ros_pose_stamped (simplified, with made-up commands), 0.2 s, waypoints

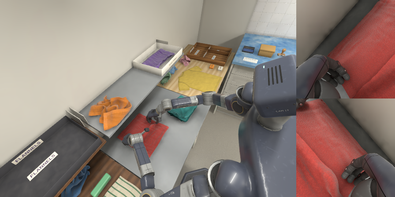R 581 -116 30, -5 -2 -100, 96 26 -6, 38, tips 15 20 124, 21 74 125, 4 74 125, -13 74 122, -28 76 110. L 610 116 30, -5 2 -100, -97 26 5, 38, tips 15 -20 124, 21 -74 125, 4 -74 125, -12 -74 122, -28 -76 109. Base. Camera 186 429 978, 43 -56 -71, -84 -54 -8
right_pose: {position: {x: 0.5812, y: -0.1156, z: 0.0303}, orientation: {x: -0.608, y: -0.793, z: 0.022, w: 0.016}}
right_gripper: {position: 0.0384}
right_thumb: {thumb_x: 0.0149, thumb_y: 0.0203, thumb_z: 0.1241}
right_index: {index_x: 0.0210, index_y: 0.0737, index_z: 0.1250}
right_middle: {middle_x: 0.0042, middle_y: 0.0737, middle_z: 0.1252}
right_ring: {ring_x: -0.0126, ring_y: 0.0741, ring_z: 0.1217}
right_little: {little_x: -0.0276, little_y: 0.0763, little_z: 0.1095}
left_pose: {position: {x: 0.6097, y: 0.1160, z: 0.0302}, orientation: {x: 0.609, y: -0.792, z: -0.022, w: 0.015}}
left_gripper: {position: 0.0384}
left_thumb: {thumb_x: 0.0146, thumb_y: -0.0202, thumb_z: 0.1243}
left_index: {index_x: 0.0212, index_y: -0.0737, index_z: 0.1253}
left_middle: {middle_x: 0.0038, middle_y: -0.0735, middle_z: 0.1253}
left_ring: {ring_x: -0.0124, ring_y: -0.0741, ring_z: 0.1217}
left_little: {little_x: -0.0275, little_y: -0.0760, little_z: 0.1094}
base: {forward: 0.0000, left: 0.0000, turn_left: 0.000}

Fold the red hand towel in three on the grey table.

right_pose: {position: {x: 0.5988, y: -0.1163, z: 0.0353}, orientation: {x: -0.609, y: -0.793, z: 0.004, w: 0.003}}
right_gripper: {position: 0.0408}
right_thumb: {thumb_x: 0.0149, thumb_y: 0.0185, thumb_z: 0.1241}
right_index: {index_x: 0.0210, index_y: 0.0743, index_z: 0.1250}
right_middle: {middle_x: 0.0042, middle_y: 0.0738, middle_z: 0.1251}
right_ring: {ring_x: -0.0126, ring_y: 0.0742, ring_z: 0.1216}
right_little: {little_x: -0.0276, little_y: 0.0765, little_z: 0.1095}
left_pose: {position: {x: 0.6247, y: 0.1159, z: 0.0354}, orientation: {x: 0.610, y: -0.793, z: -0.001, w: 0.002}}
left_gripper: {position: 0.0408}
left_thumb: {thumb_x: 0.0148, thumb_y: -0.0198, thumb_z: 0.1244}
left_index: {index_x: 0.0212, index_y: -0.0742, index_z: 0.1253}
left_middle: {middle_x: 0.0038, middle_y: -0.0752, middle_z: 0.1253}
left_ring: {ring_x: -0.0124, ring_y: -0.0755, ring_z: 0.1217}
left_little: {little_x: -0.0274, little_y: -0.0766, little_z: 0.1094}
base: {forward: 0.0002, left: 0.0000, turn_left: 0.000}
